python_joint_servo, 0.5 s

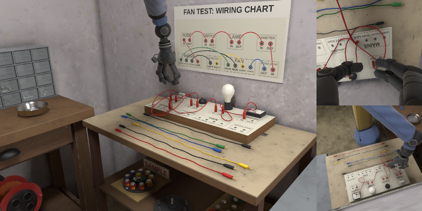R joints 90 12 -119 55 -63 10 67, 1012 -128 153, 11 -4 -99, 34 94 -1, 28, tips 0 -27 159, 15 23 160, -15 23 160. Torso joints 919. Base. Camera -94 -909 496, 75 58 -32, 60 -80 -4
arm.servo_j([1.577, 0.209, -2.082, 0.962, -1.100, 0.172, 1.168])
arm.gripper.move(0.028)
arm.move_thumb(0.000, -0.027, 0.159)
arm.move_index(0.015, 0.023, 0.160)
arm.move_middle(-0.015, 0.023, 0.160)
torso.move(0.919)
base.move(0.000, 0.000, 0.000)

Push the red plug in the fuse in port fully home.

arm.servo_j([1.515, 0.045, -2.051, 0.700, -1.165, 0.083, 1.431])
arm.gripper.move(0.024)
arm.move_thumb(0.000, -0.024, 0.159)
base.move(0.000, 0.000, -0.001)
